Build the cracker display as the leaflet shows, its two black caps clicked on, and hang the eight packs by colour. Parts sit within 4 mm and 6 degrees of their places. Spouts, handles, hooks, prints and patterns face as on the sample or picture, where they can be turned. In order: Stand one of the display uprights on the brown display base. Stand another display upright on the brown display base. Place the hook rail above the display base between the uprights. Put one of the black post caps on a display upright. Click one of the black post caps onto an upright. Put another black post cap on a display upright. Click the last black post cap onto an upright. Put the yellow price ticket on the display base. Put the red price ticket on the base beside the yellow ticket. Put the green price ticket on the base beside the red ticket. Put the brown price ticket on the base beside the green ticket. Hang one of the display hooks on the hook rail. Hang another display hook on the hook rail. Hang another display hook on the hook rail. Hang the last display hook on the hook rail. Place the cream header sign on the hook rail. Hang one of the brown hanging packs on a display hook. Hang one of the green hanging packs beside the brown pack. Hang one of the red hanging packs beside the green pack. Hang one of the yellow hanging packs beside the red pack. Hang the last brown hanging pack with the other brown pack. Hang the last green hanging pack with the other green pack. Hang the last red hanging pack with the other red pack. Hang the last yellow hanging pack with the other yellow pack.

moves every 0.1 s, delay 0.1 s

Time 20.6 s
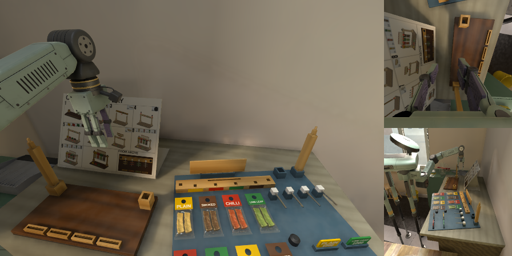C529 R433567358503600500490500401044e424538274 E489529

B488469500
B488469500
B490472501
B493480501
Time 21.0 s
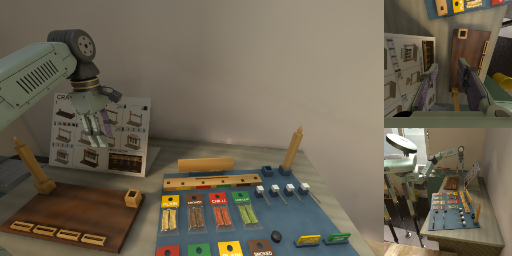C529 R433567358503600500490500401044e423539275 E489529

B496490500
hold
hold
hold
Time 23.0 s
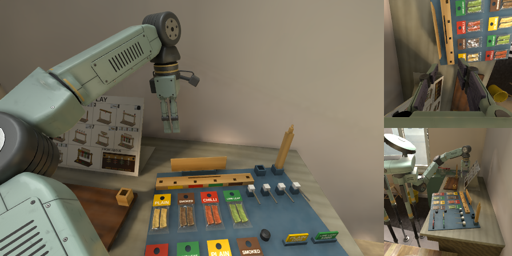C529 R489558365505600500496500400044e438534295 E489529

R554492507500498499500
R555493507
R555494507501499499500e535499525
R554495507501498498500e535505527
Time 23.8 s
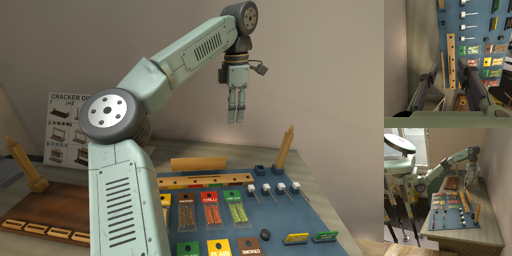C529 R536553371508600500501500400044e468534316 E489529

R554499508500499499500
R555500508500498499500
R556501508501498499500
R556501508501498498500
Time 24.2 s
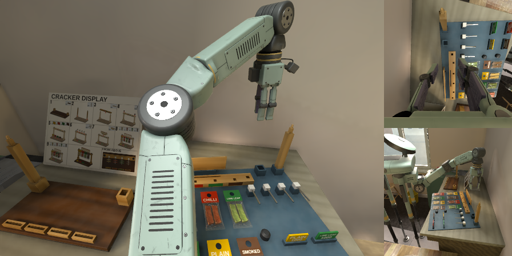C529 R559553374509600500504499400044e490533321 E489529

R553501508
R549504507501499499500
R540508506
R527515505501499499500
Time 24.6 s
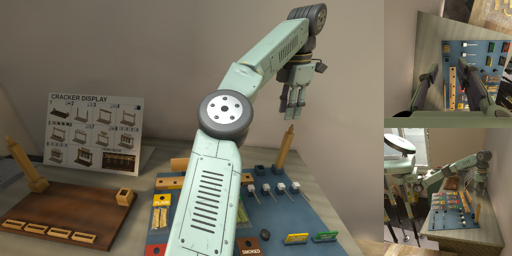C529 R580554376510599500506500400044e515536321 E489529

R516521504
R506520503
R502514501
R500506500
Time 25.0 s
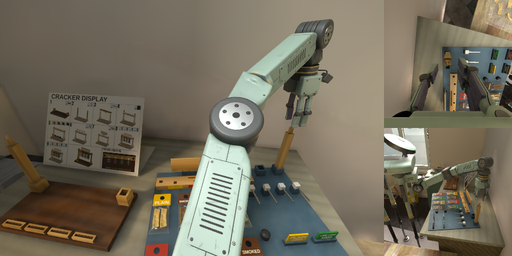C529 R587562378511599501506500400044e521540322 E489529

R499502500
hold
hold
hold
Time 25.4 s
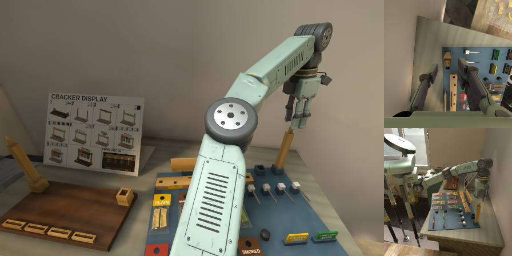C529 R587563378511599501506500400044e518540323 E489529

R501505501
R502511501
R501519501
R501525500
R500528500
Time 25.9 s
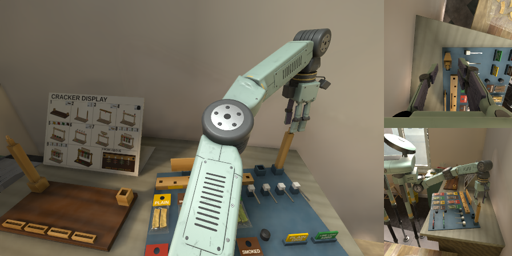C529 R587567378511599501506500400044e516542324 E489529

R500528500
R500527501
R500524500
R500518500
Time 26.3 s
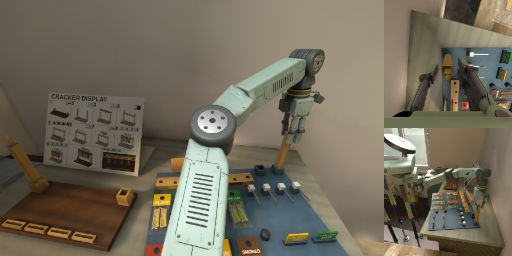C529 R587577378511599501506500400044e510546328 E489529

R500512500
hold
hold
hold
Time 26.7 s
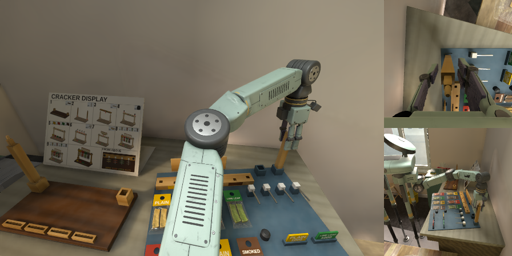C529 R587584378511599501506500400044e508549329 E489529

R500500500500499500465
hold
hold
hold
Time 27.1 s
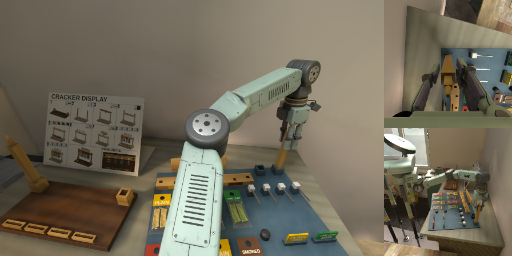C529 R587584378511599501507500400033e508549329 E489529

hold
hold
hold
hold
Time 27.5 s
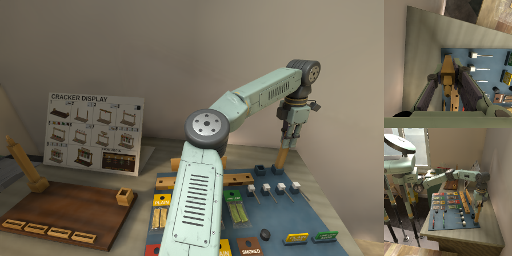C529 R587584378511599501507500400020e508549329 E489529

hold
hold
R500493500
R500484500
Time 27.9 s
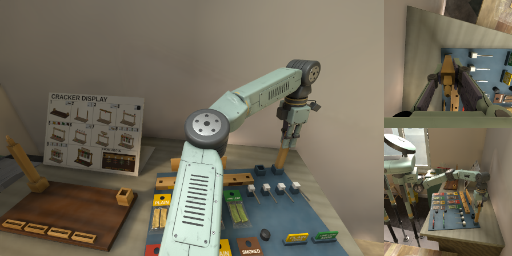C529 R587584378511599501507500400020e508549329 E489529

R500474499
R498468499
R492466498500501500500
R484469497
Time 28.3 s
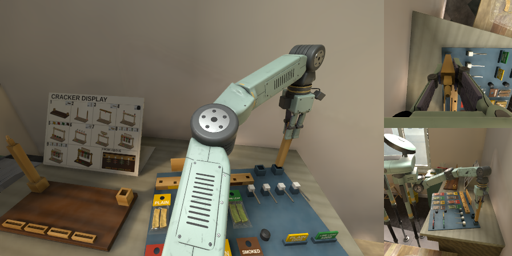C529 R586573378511599501507500400020e512545327 E489529

R471476494500501500500
R458483491500502500500
R449488490
R446491489499502500500
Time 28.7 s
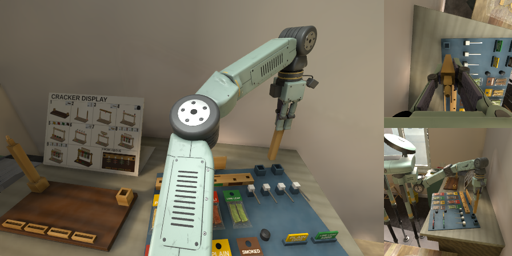C529 R573564375511599501505501400020e502539325 E489529

R445494489499503501500
R445496489499503501500
R445499489499502501500
R445502489499503500500
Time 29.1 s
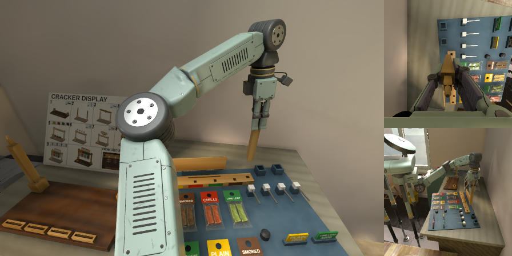C529 R550561370511599501501501400020e479537322 E489529

R445505489499503500500
R445506489499503500500e453504480
R446506489499503501500e457505479
R446506489500503501500
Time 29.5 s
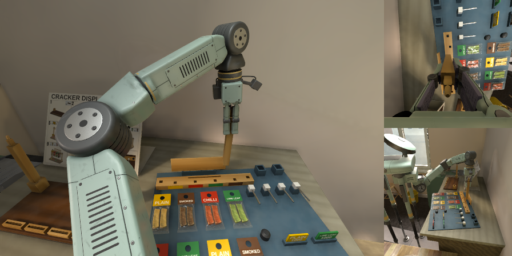C529 R527563366511599500497501400020e458539315 E489529

R446507489
R450508490499502500500
R456507492499502500500
R464505493499502500500
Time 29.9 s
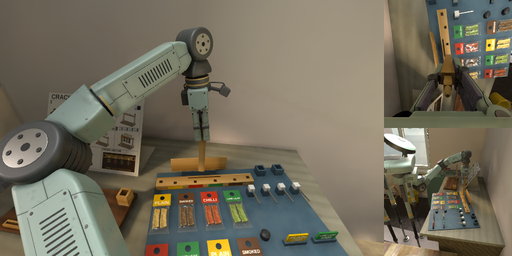C529 R505566361511599500494501400020e442543306 E489529

R475503495
R484503497500501501500
R492501499
hold
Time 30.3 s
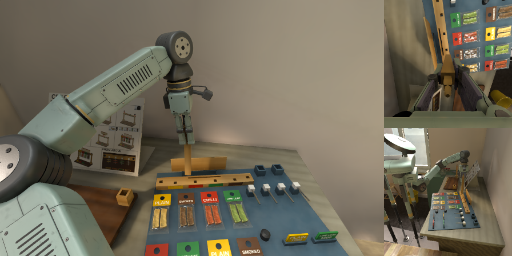C529 R496568360511599500492500400020e434547301 E489529

hold
hold
B499501500
B491504500
B479508500
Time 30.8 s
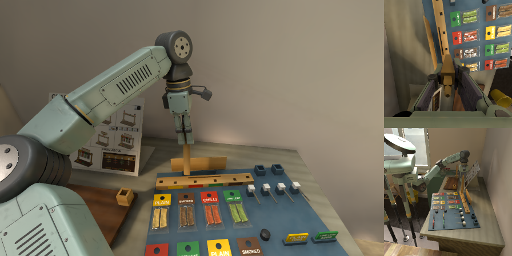C529 R496568360510599499492500400020e434546301 E489529

B469511500
R500498497 B471511500
B483507500
hold
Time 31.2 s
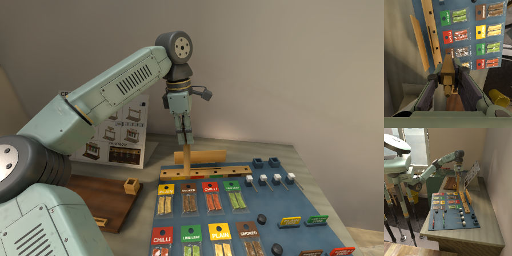C529 R496567360510599500492501400020e434547302 E489529

hold
hold
hold
hold
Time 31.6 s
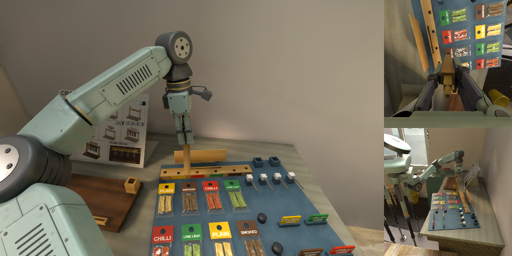C529 R496568360510599499492500400020e434547301 E489529

hold
R493498499
R484494498500501500500
R470490497500502500500
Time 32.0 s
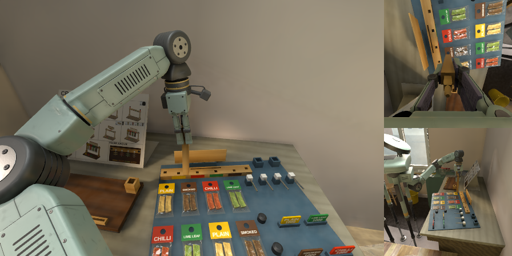C529 R494567359510599499492500400020e434547300 E489529

R458488496500502500500
R449488495500502500500e485492472
R446490494500502500500e486490470
R444492493500502501500e487495473
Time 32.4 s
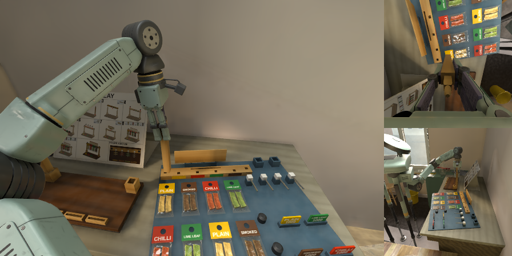C529 R479563358511599499489501401020e428546292 E489529

R444496494500503501500e488497476
R451500495e491496479
R459504496500502500500e492499482
R471512497
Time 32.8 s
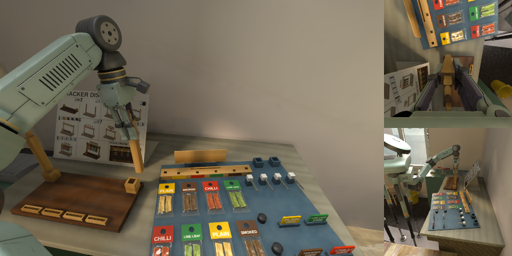C529 R454561355511599499486500401020e423544282 E489529

R483519499
R493519500
R498515500
hold
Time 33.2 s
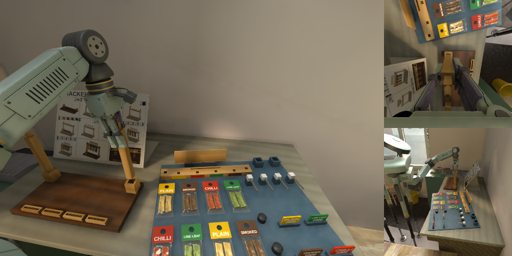C529 R447568355511599499484501401020e420548278 E489529

R501503500
hold
R500500500
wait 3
R500504500
R500508499
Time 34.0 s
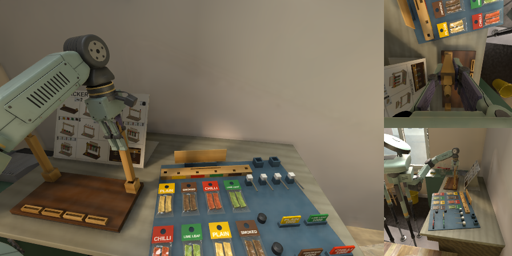C529 R447569355511599499485501401020e419549277 E489529

R499511499
R500512500
R500514500e498499495
R500518500e499494491
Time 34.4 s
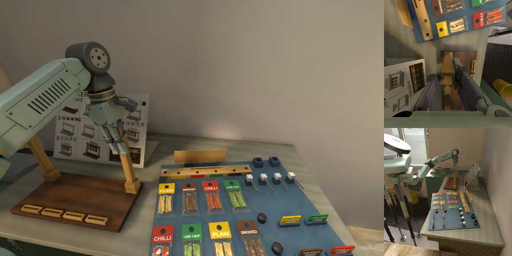C529 R447573354511599499485501401020e418551277 E489529

R500517500e499497493
R500514500
R500510500
R499508501
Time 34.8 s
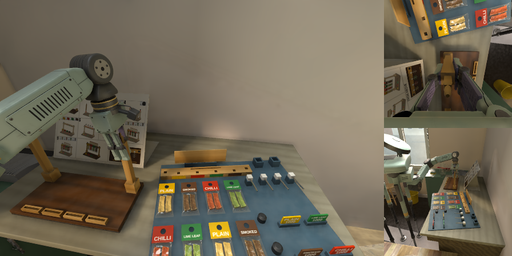C529 R447579354510599499484501401020e417550274 E489529

R499508501
R499508501
R500508501
R499508501
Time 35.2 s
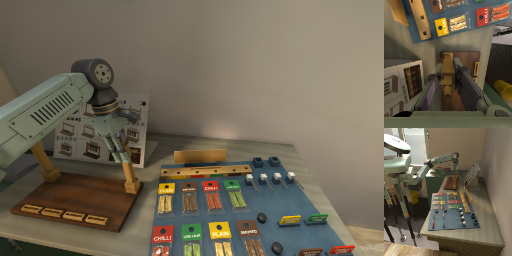C529 R447581355511599499484500401020e417551274 E489529

hold
hold
R500505500
R500502500500500500522
R500501500
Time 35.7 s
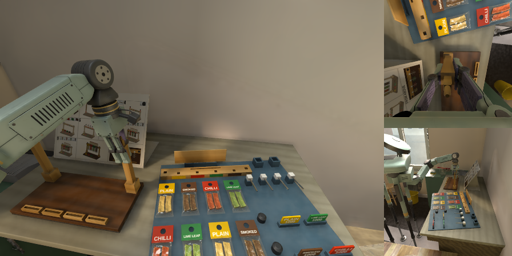C529 R447582355511599499484501401020e416551274 E489529

hold
hold
hold
hold
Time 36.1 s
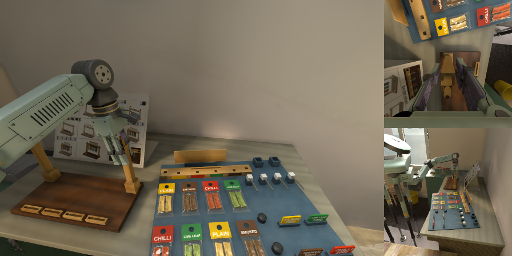C529 R447582355511599499484501401034e417551274 E489529

hold
hold
R500493500
R500485500
R501475500
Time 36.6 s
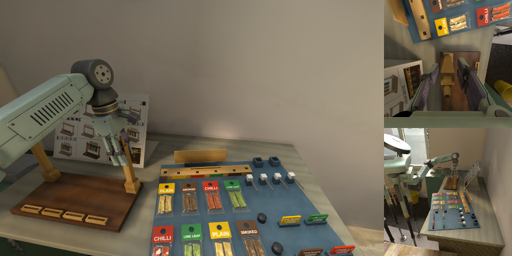C529 R447582355511599499484501401042e417551274 E489529

R501469500
R502466499
R505467499499500501500
R513475498499499501500
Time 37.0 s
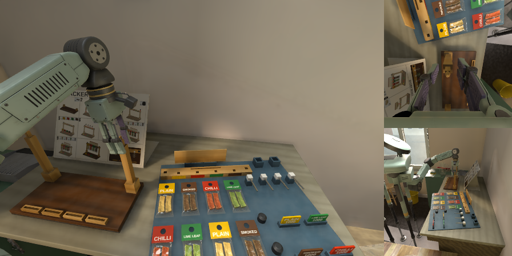C529 R447568354511599499484501401042e420545275 E489529

R524484498500498501509
R537494497500496502500
R547502496500496502500e509487504
R551509499500496502500
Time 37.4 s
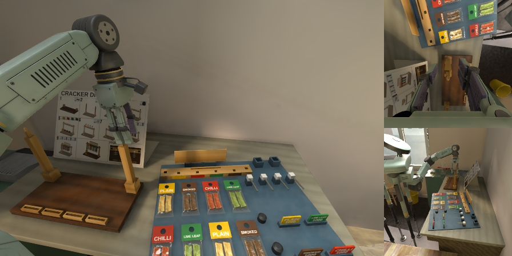C529 R457561353509600499488500401050e424539278 E489529

R551513504500495502500e511498520
R548517512500495502500e511507530
R548521517500496501500e515506534
R545523520500496501500e518504532
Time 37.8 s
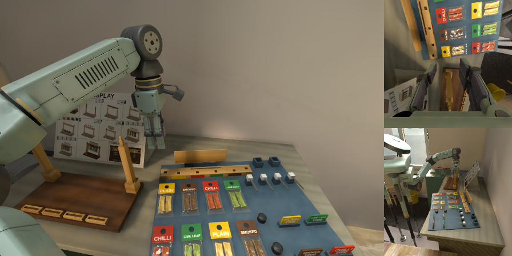C529 R478566355505600499494499400051e429538285 E489529

R543526522500496502500e519514538
R541529523500496502500e519518539
R538531524500496501500e521513534
R535532523501496501500
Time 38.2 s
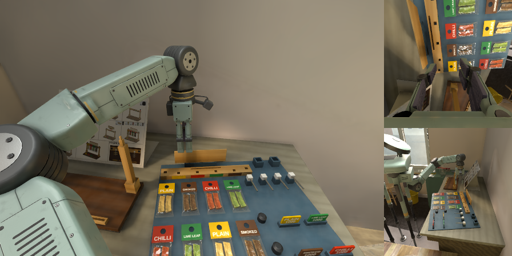C529 R497577364502600499500499400051e437542301 E489529

R533536523501497501500
R528539520501498501500
R522541517501498501500
R512536510
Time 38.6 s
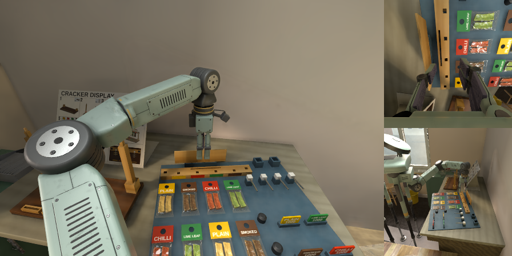C529 R511592373500600499505499400051e446547312 E489529

R506532505
R502523502
R500515501
R499507500
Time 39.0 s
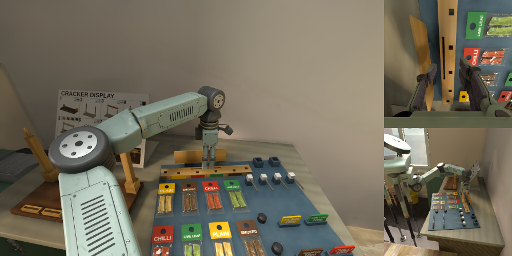C529 R515605376500600499506499400051e448553316 E489529

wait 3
R500500500
hold
hold
R500505500500499500500
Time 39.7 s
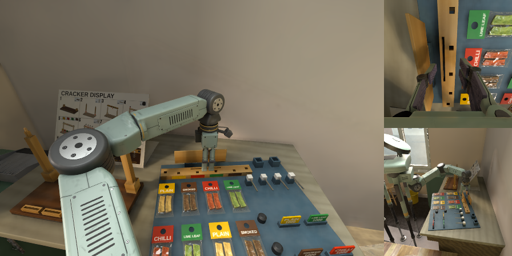C529 R515607376500600500506500400051e447554316 E489529

R501511500
R501515500
R501515500500500499500
R500515500
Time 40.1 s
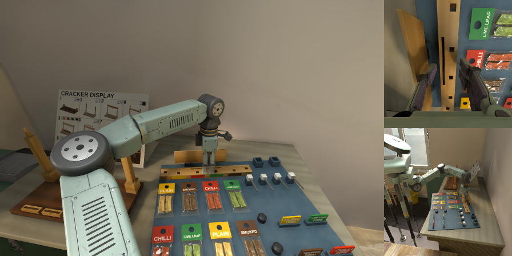C529 R515612376500600500507500400051e447555317 E489529

R500515500
R500513500
R500510500
hold
